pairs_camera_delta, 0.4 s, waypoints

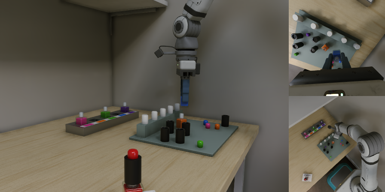R 132 5 816, -1 99 15, 3 -15 99, 27. Camera 225, 1 -99 -14

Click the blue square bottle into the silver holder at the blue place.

position x=-154 y=-5 z=+58 rotation rx=-0.4 ry=+19.3 rz=+3.0 grip=-26
